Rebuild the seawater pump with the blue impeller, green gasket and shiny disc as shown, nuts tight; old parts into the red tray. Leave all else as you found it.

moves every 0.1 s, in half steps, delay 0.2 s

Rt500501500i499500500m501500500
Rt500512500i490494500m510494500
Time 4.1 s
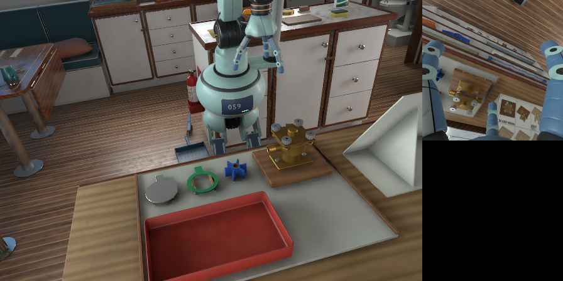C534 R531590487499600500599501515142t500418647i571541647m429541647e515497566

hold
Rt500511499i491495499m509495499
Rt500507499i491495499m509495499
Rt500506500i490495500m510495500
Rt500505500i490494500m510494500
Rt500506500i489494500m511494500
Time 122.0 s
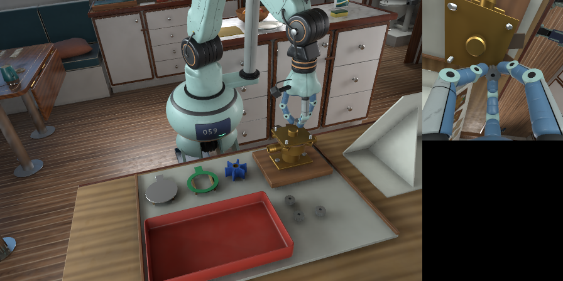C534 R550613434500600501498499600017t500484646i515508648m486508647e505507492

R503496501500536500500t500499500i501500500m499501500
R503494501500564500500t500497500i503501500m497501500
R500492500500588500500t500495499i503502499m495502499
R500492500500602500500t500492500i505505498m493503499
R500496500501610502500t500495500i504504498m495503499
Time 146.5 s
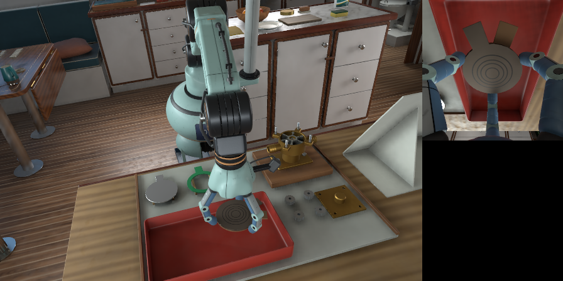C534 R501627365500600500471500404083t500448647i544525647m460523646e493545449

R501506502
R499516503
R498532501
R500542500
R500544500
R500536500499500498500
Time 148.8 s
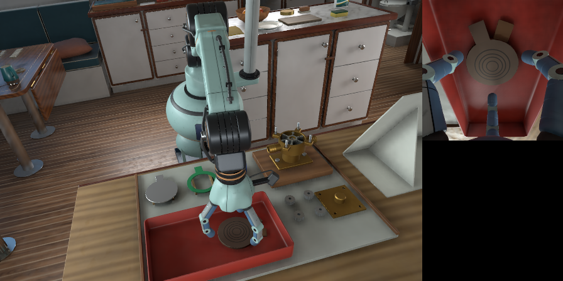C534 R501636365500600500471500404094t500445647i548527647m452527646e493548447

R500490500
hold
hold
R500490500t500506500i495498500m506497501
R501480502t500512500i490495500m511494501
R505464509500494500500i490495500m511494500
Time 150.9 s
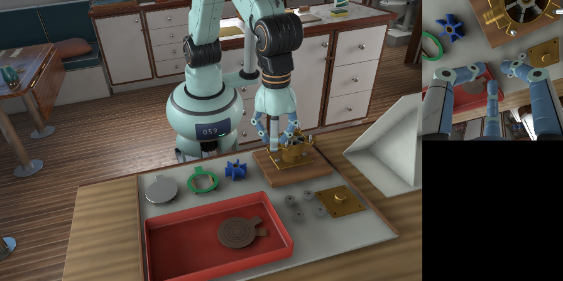C534 R529607404500600500580500440027t500479646i519511647m482511647e501513480

R546502563502472499500
R537506550502484499500
R525512532
R514512517
R504508507
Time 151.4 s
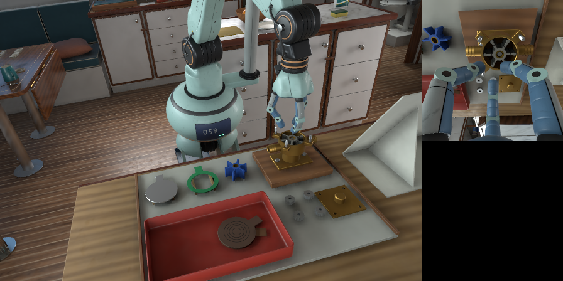C534 R542608422500600499595500470027t500479647i518511647m482511647e503508489

R501502502
hold
hold
R499512498500498500500
R499526498
R501540497
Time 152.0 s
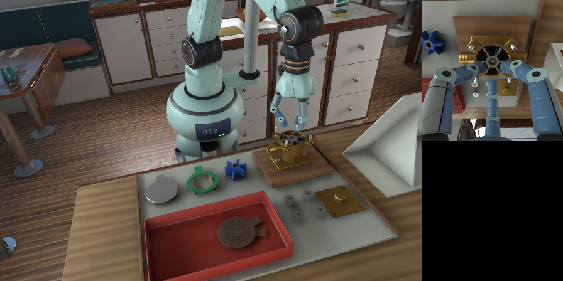C534 R544609424500600500596500471027t500479647i518511647m482511647e503508490

R499548498
R500542500
R500526500
R500510500
hold
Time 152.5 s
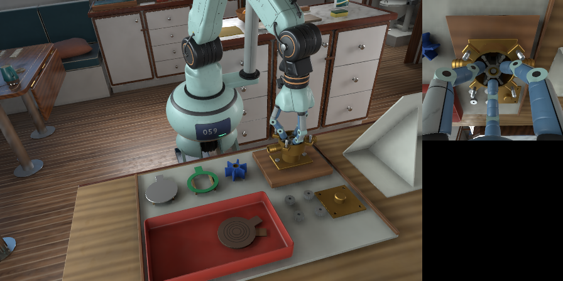C534 R544619424500600500596500471027t500479647i518511647m482511647e506510486

Rm498500501
hold
Rt500506500i496498500
Rm499500500
Rt500506500i499500500
Rt500503498i495497497m504497498
Rt500509495i487492493m512492494
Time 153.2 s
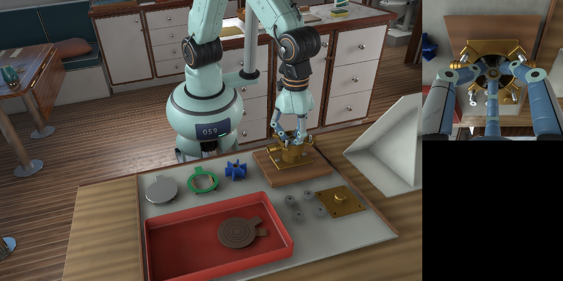C534 R544620424500600499596499472023t500482647i517510647m483511646e506510486

Rt500515491i480488488m519488489
R500500500t500513493i482490490m517490491
R500490500t500510495i486492493m513493494
R500476500
R500464500
R500456500
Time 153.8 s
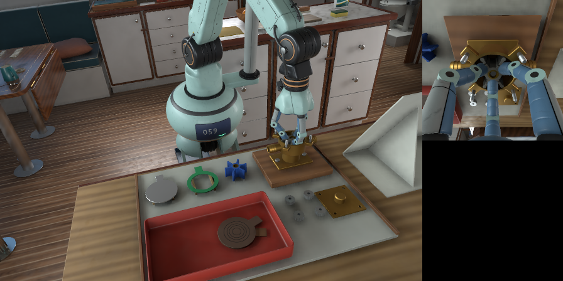C534 R544620424500600500596500471019t500483646i516509646m485509646e506510486

R500448500
R496444497t500512495i484491491m515491492
R485456485t500513493i482490489m517490490
R470472471t500515493i480489488m519489489
R449486453
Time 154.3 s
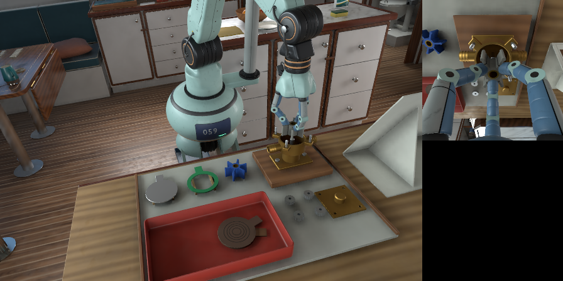C534 R544607424500600500596500471020t500483646i516509646m485510646e503507490

R432496439m519490489
R423500431
R421500427t500512494i483490491m516492492
R421502427t500511495i485491492m514493493
R421502427t500512494i483490490m516491491
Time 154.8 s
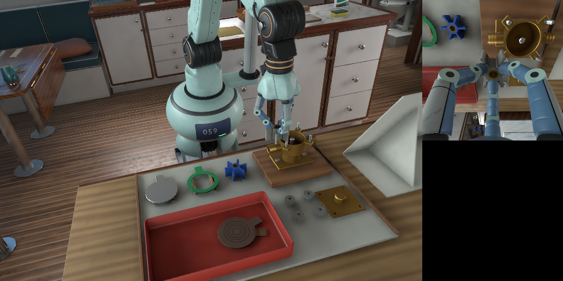C534 R529603411501600500596500471019t500483646i516509646m485509646e499509485

R420500425t500511495i484492492m514492493
R421500427t500512494i482490490m516491491
R422500429t500514493i481489489m518490490
R421502427i480489488m519490489
R421508427
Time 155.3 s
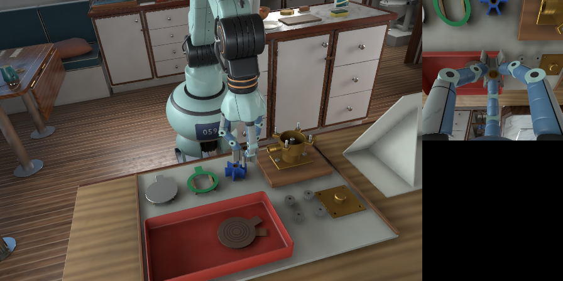C534 R507603391500600501596500471019t500483646i516509646m485510646e494517472

R424516428
R427532433
R431548437
R445560450
R462562464
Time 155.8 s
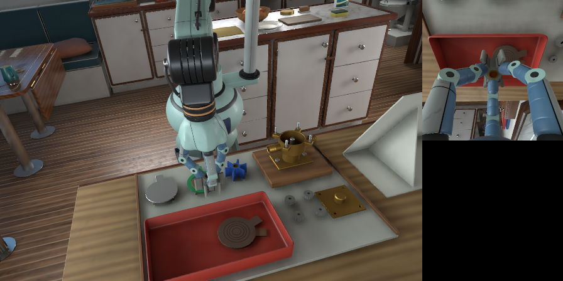C534 R486607372500600501596500471019t500483646i516509646m485510646e486532457

R480550481
R493534492
R500518500
Rt500510495i485492492m513493493
hold
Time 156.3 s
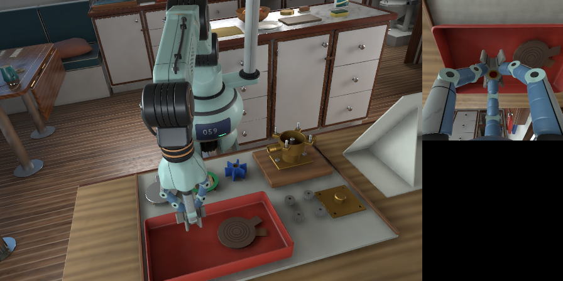C534 R477620363500600500596500471019t500483646i516509646m485510646e482544448

R500498500
R500500500
R500508500
R502520499
R502536499
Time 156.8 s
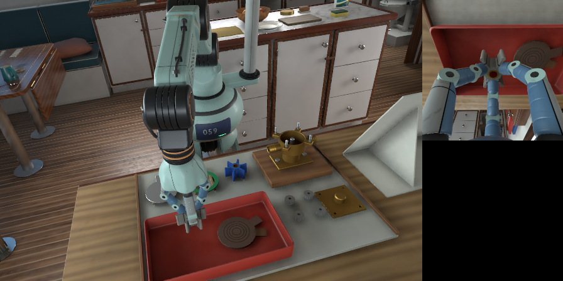C534 R477621364500600500596500471020t500483646i516509646m485510646e482544449

R502546499
R501548502
R500542500
R500530500
R500518500
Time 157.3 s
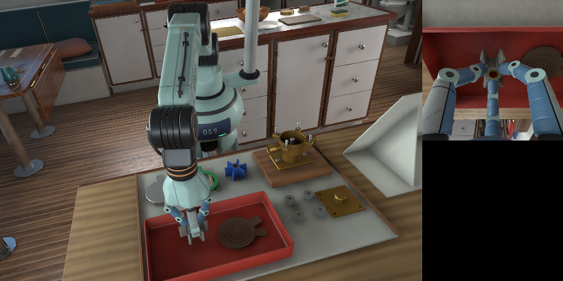C534 R478632364500600500596500471020t500483646i516509646m485510646e482547447

R500508500
R500502500
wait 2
Rt500505498i492496497m507497497
Rt500501500i499500500m501500500
Rt500498500i502501500m498501500
Rt500496500i503502500m497502500
R500494500t500493500i505503500m494503500
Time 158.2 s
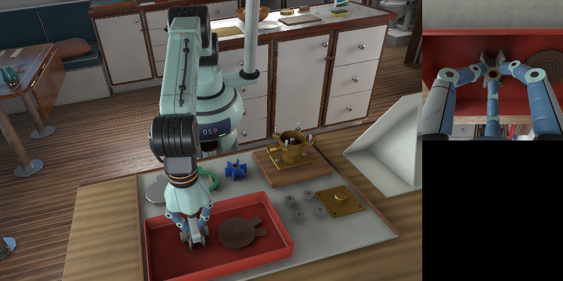C534 R478635363500600500596500471021t500482647i517510647m484510646e482548446

R500484500t500493500i506504500m493503500
R500470500i504502500m496502501
R500462500t500498500i501501500
R500466500
R500480500m500499500
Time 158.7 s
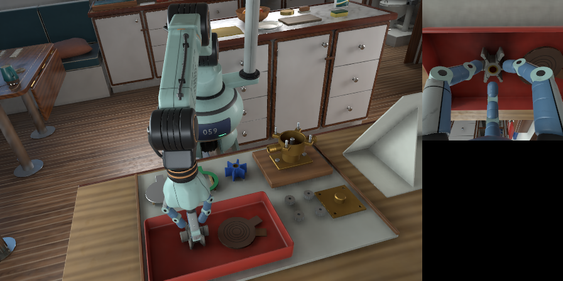C534 R478631363500600500596500471036t500474647i523513647m477513646e482547447

R500490500
hold
hold
hold
R502490504t500502499i497498499m503499499
R507482512t500508497i491495496m510495496
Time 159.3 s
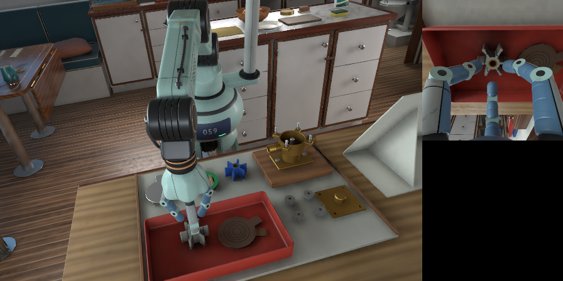C534 R478627363500600500596500471036t500474647i522513647m477513647e482546448

R517478534t500503499i497498499m504498499
R526480556t500507498i491495496m510495496
R534486575t500499501i500500501m500500501
R540494585t500505498i493496497m507496497
R544498592t500496502i506503503m494503503
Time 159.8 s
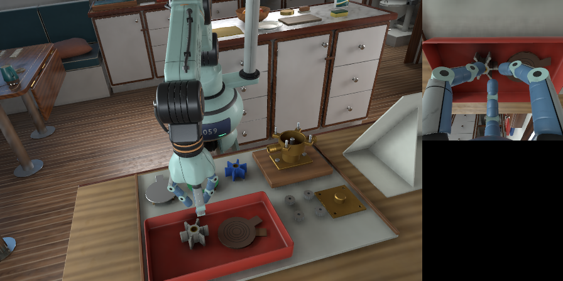C534 R482623372500600500596500471020t500480645i515509644m485509644e484536454

R543498590
R543498590i507504503m493504503
R542500589502502499500
R544500592
R542502589
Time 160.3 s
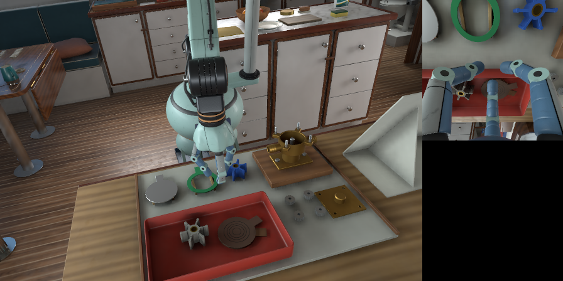C534 R494622397500600499596500471029t500477646i519511646m481511646e489518470

R538512577
R529524561
R519526538
R509522516
R503514505
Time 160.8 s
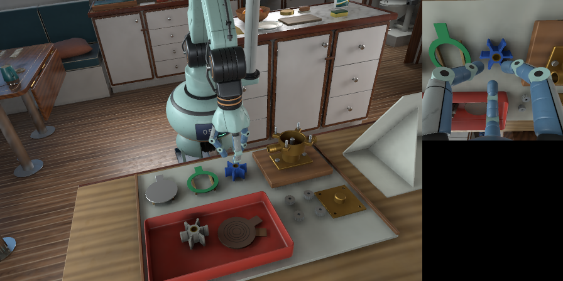C534 R504626417500600499596500471030t500477646i520511646m480511646e493509483

hold
hold
hold
R499510498501500502500
R499522498
R502532499
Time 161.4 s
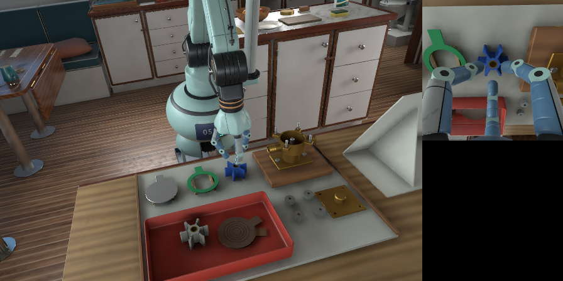C534 R504628419500600500596499471030t500477646i520511646m480511646e493509483

R500536500
R500530500
R500520500
R500510500
hold
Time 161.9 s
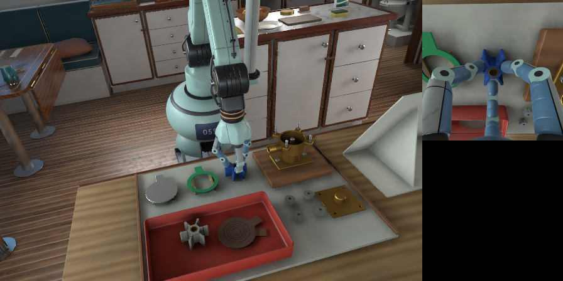C534 R504636418500600500596500471030t500477646i520511646m480511646e494512478

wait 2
Rt500510500i491495500m508495500
Rt500503499i496498499m504498499
Rt500504500i497498500m503498500
Rt500502499i498499499m503498499
Rt500506498i493496497m507496497
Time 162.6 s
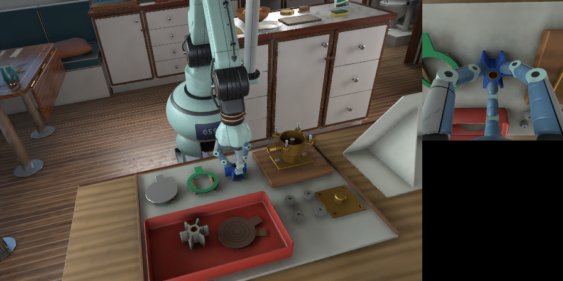C534 R504637418500600500596500471022t500481647i517510647m483510647e494513478

Rt500508497i491495496m510495496
Ri491495496
R500498500
R500488500m508495496
R500474500
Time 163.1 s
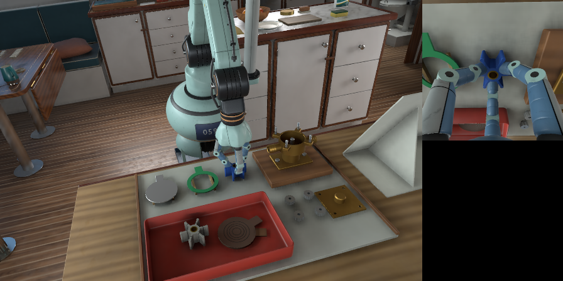C534 R504637418500600500596500471020t500483646i516509646m484510647e494513478

R503450501m508494496
R503428501
R505410502
R513400502
R527408503
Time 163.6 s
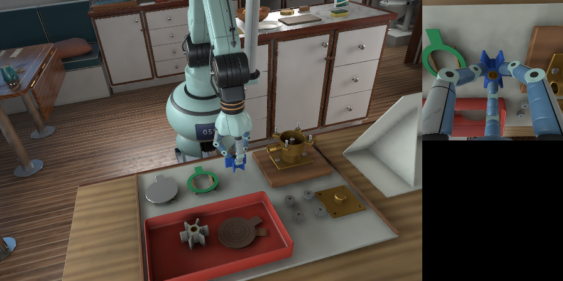C534 R505629418500600500596500471020t500483646i516509646m484510647e493509484

R546420504
R571446509
R589472512
R600490516
R600498516
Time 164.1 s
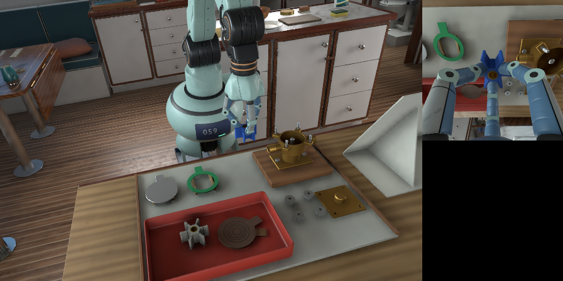C534 R515605420499600500596500471020t500483646i515509646m484509647e494504494

R595502514
R580506513
R555520508
R531534503
R514534501
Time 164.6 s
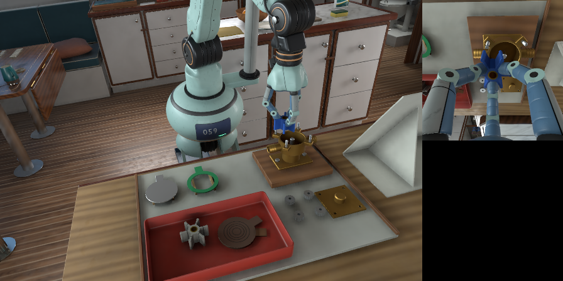C534 R540604423499600500596501471020t500483646i515508646m484509647e501506492

R503526501
R498514501i493497497
hold
hold
hold
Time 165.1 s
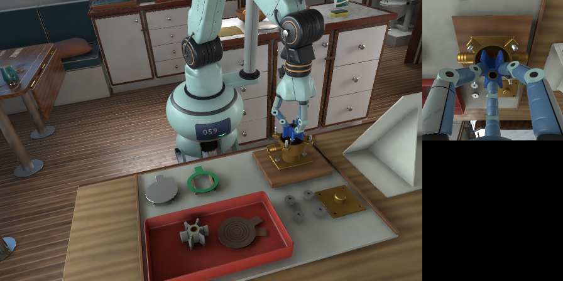C534 R544611424500600500596500471020t500483646i515508646m484509647e504508489

R500502500
R500504500
R500508500
R500510500m508493496
R498510501
R498508501
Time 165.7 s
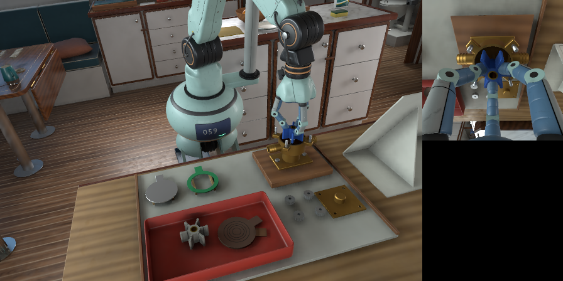C534 R544612424500600500596500471020t500483646i515509646m484509647e504509488

R500508500
R500508500
R500506500
R500508500
R500510500
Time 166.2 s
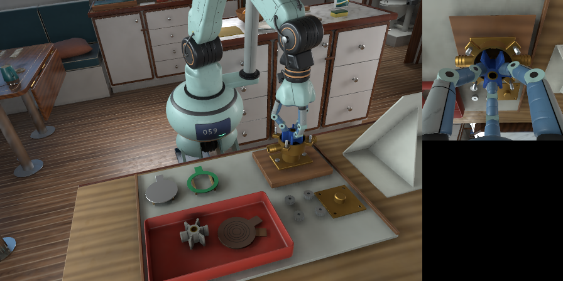C534 R544614424500600500596500471020t500483646i515509646m483509647e505509487

R500510500
R500512500
R500514500
R500514500
R500514500m509495495
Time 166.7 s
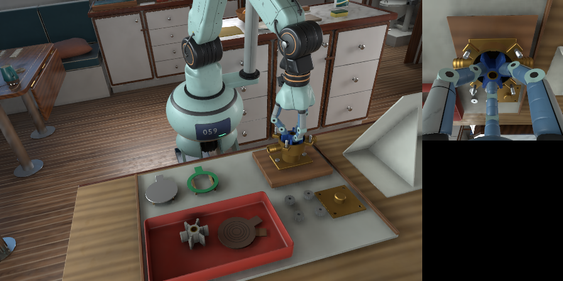C534 R544617424500600500596500471020t500482646i515509646m483509647e505510487

R500512500
R500508500
hold
hold
hold
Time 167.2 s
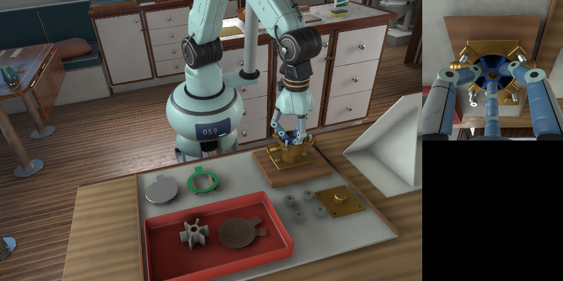C534 R544620424500600500596500471020t500482646i516509646m484509646e506511485

Rt500503499i496498498m504497498
Rt500501500i499500500m500500501
Rt500498500i502501500m498501500
Rt500496500i504502500m496502500
R499492498t500489500i510505500m490506500
R500478500t500476499i523513499m477514499
R500456500t500469500i532518499m464521498
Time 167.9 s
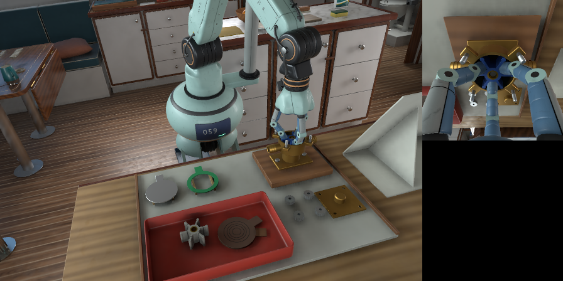C534 R544620424500600500596500471023t500480647i516510646m483509646e506511485

R497442499t500464499i527516500m462522496
R486448496t500478499i516509500m482511499
R471464493t500492500m497502501
R448480488500498500500t500501500
R424494483500496500500
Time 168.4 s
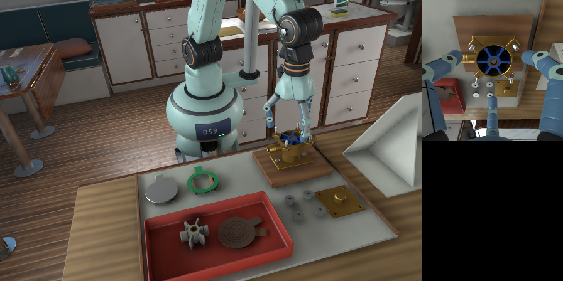C534 R543609424500600500596500471104t500440646i549528647m444532644e503508489

R409500480500494500500m502499501
R404500480500494500500
R403500478501494502500
R403500478501494502500
R401504477499494503500
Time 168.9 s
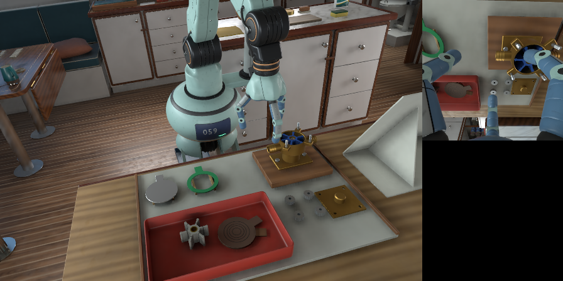C534 R523607419501600500597499474101t500442646i550529646m449530647e496505492

R403512478498494501500
R409528480498494501500
R417546482499494503500
R425564484501494502500
R437574485501494502500
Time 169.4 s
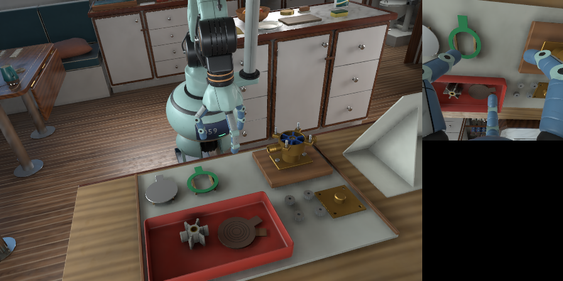C534 R497610414501600500598499480101t500442646i550529646m449530647e490506489

R450574489
R464566493
R482548496498500501500
R496532500
R501516502
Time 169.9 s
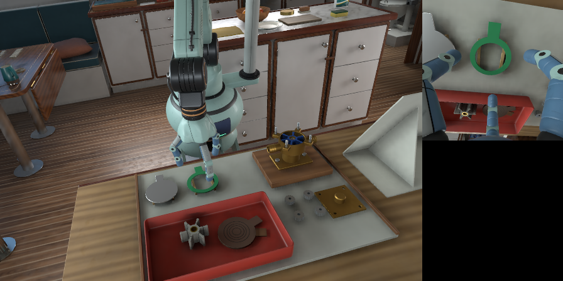C534 R481628410500600501599500484101t500442646i550529646m449530647e485512478

hold
hold
hold
R501510497
R502524495498500501500
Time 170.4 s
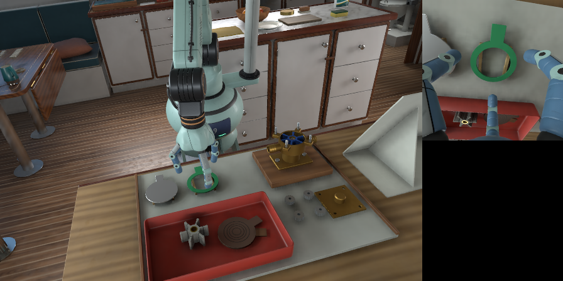C534 R480632411500600500599500484101t500442646i550529646m449530647e485514476

R503536494
R503542496
R502534499
R502520499
R500508500
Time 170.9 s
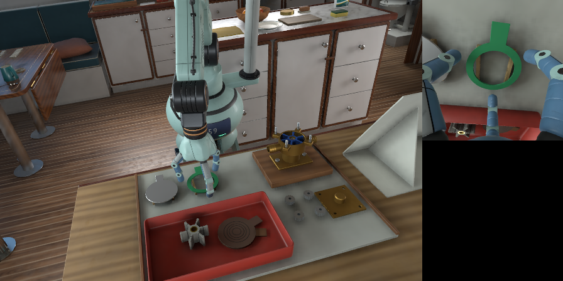C534 R481639409499600500599501484101t500442646i550529646m449530647e485517471

hold
hold
R500504500500498500500t500505500i494497500m505497500
Rt500511500i489494500m510494500
hold
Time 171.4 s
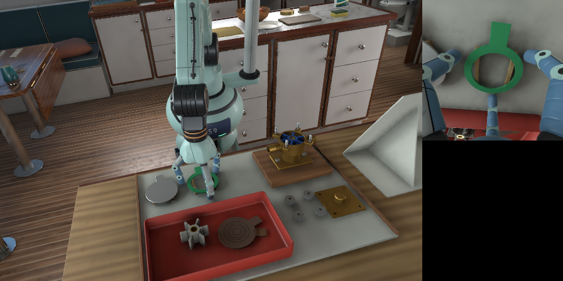C534 R481642409500600500599500484101t500442646i550529646m449529647e485518470

Rt500508500i489494500m511494500
Rt500500501i494497501m511494500
Rt500501500i496497500m503499500
Rt500505500i491495500m505498500
Rt500507499i490494499m505498499
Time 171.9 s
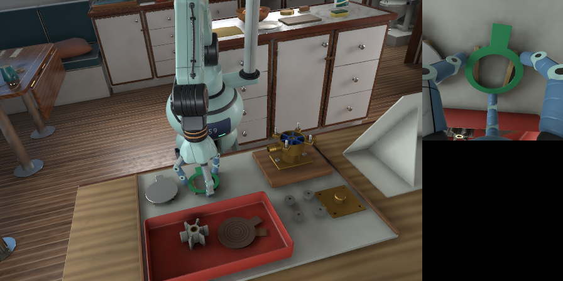C534 R481642409500600499599500485085t500451646i545526646m456525647e485518470

Rt500508499i488492499m507496499
R499502498i489492499
R499492498
R500478500
R503452501m507496500
R511430503500502500500
R529414507
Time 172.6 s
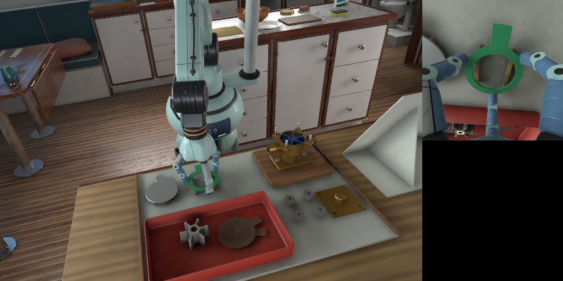C534 R481638409500600500599500485083t500452646i544526646m457524646e485517471

R545408512500504500500
R555408513500506500500
R562412514502506499500i491491499
R576432517502506499500
R591454520502506499500
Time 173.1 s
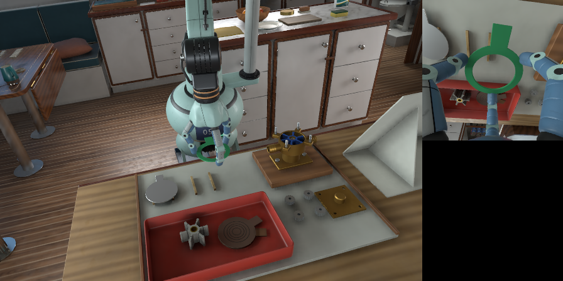C534 R492615412500600499598500481083t500452646i544526646m457524647e488508485

R599476523502506499500
R605492524502506499500
R608500525502508499500
R608502525500508500500
R605500524
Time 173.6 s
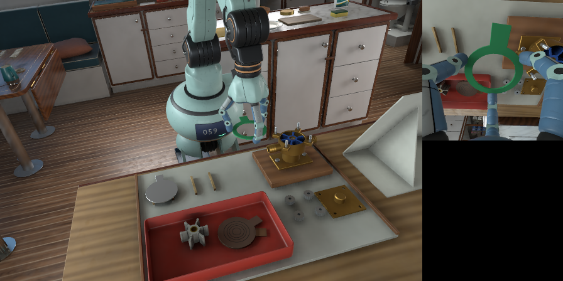C534 R517606418499600499597501475083t500452646i545525646m458524647e494505492

R599502525501504497500
R578510521
R555518513
R530526504
R510526501
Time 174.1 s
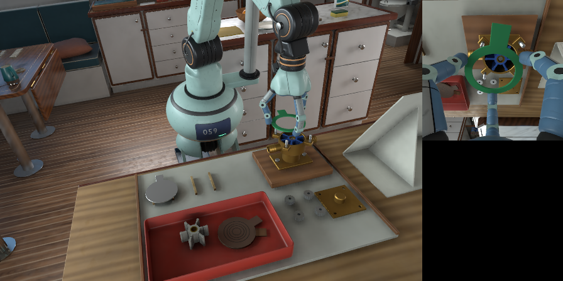C534 R540607423499600499596501471083t500452646i545525646m458524647e502507491

R500516500m506497499
hold
hold
hold
R497502499500502500500
R496504500500506500500
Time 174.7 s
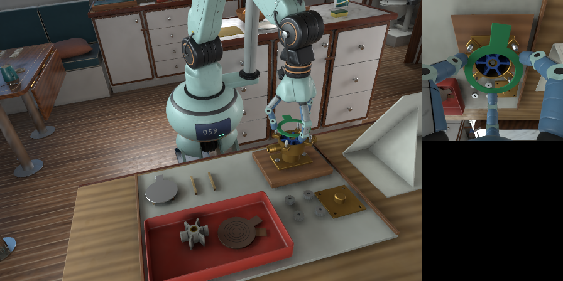C534 R544612424500600500596500471083t500452646i545525646m458524646e504508488

R498506501
R500508500
R500512500
R500514500
R500518500m505497500
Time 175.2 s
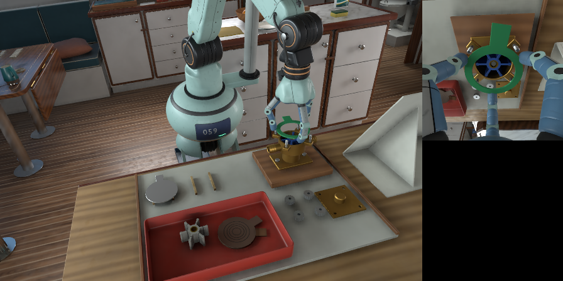C534 R544613424500600500595500469083t500452646i545525646m458524646e504509488

R500520500
R500518500
R500514500
R500508500
hold
